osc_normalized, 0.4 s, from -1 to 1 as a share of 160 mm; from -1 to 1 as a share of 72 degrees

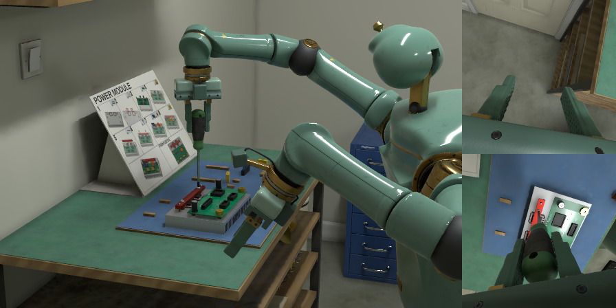R 631 -292 217, -1 2 -100, -97 -23 0, 33. L 516 348 182, 54 -11 -83, -21 -98 -1, 60. Camera 491 1568 702, 3 -96 -29, -100 -3 1

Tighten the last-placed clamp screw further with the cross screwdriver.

[0.002, 0.004, 0.091, 0.000, 0.001, 0.022, 0.58, 0.000, -0.001, 0.000, 0.000, 0.000, 0.000, -0.10]
